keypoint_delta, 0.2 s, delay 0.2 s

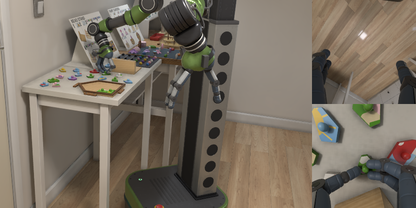R -234 581 1986, 3 100 -3, -75 5 66, 10, tips 0 -14 129, 12 13 131, -12 13 130. L 126 348 982, 0 100 0, 92 0 38, 126, tips 0 75 145, 12 -74 147, -12 -74 147. Base. Camera 589, 2 35 94, 100 -6 0

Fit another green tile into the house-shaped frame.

R500501500493501507507500494t500504500i500496500m500493500 L500500500499500500499500500 B500500500
